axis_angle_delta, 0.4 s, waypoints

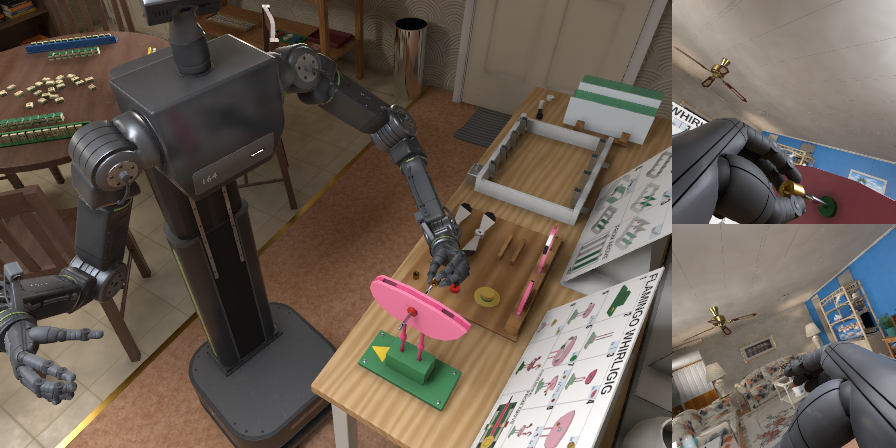R 345 -409 385, 67 70 -24, 73 -58 35, 81, tips 13 -10 103, 18 89 104, 3 90 105, -11 90 102, -24 88 86. L 530 157 217, 19 -98 1, -82 -16 -54, 9, tips 12 -28 104, 20 -48 105, 5 -50 105, -8 -36 49, -18 -34 45. Base. Camera 868 -386 981, -54 47 -70, 69 73 -4

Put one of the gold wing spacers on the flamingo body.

right position: 0.0 0.0 0.0; rotation: -0.18 -0.98 -0.01 0.1
left position: 0.2 -0.7 0.2; rotation: 0.95 0.11 0.29 0.1; gripper: 0.0; thumb: 0.2 -0.7 -0.2; index: -0.1 0.3 -0.1; middle: 0.0 0.3 -0.2; ring: 0.0 0.0 -0.1; little: 0.0 0.0 -0.1
base: 0.0 -0.1 0.0
